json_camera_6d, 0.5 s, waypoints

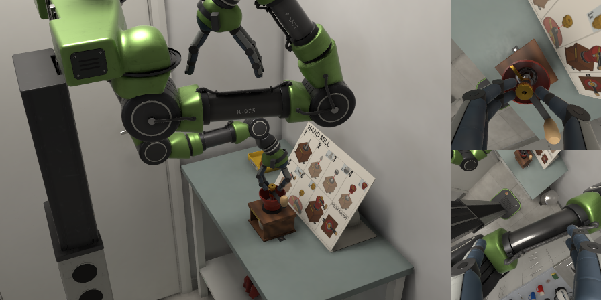R -3 -171 1155, 8 82 56, 98 3 -19, 126, tips 0 -75 146, 12 74 147, -12 74 147. L 165 124 1915, -1 83 55, 96 17 -23, 30, tips 0 24 146, 12 -23 146, -12 -24 147. Base. Camera 2103, -4 -84 -54
{"right": {"position": [-0.003, -0.171, 1.155], "rotation": [0.175, -0.569, 0.803, 0.981, 0.034, -0.190], "gripper": 0.126, "thumb": [0.000, -0.075, 0.146], "index": [0.012, 0.074, 0.147], "middle": [-0.012, 0.074, 0.147]}, "left": {"position": [0.165, 0.124, 1.915], "rotation": [0.282, -0.526, 0.803, 0.959, 0.166, -0.228], "gripper": 0.030, "thumb": [0.000, 0.024, 0.146], "index": [0.012, -0.023, 0.146], "middle": [-0.012, -0.024, 0.147]}, "base": [0.000, 0.000, 0.000]}

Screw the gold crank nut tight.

{"right": {"position": [-0.003, -0.171, 1.155], "rotation": [0.175, -0.570, 0.803, 0.981, 0.034, -0.190], "gripper": 0.126, "thumb": [0.000, -0.075, 0.146], "index": [0.012, 0.074, 0.147], "middle": [-0.012, 0.074, 0.147]}, "left": {"position": [0.163, 0.125, 1.916], "rotation": [0.282, -0.525, 0.803, 0.959, 0.167, -0.228], "gripper": 0.016, "thumb": [0.000, 0.016, 0.146], "index": [0.012, -0.015, 0.147], "middle": [-0.012, -0.016, 0.147]}, "base": [0.000, 0.000, 0.000]}
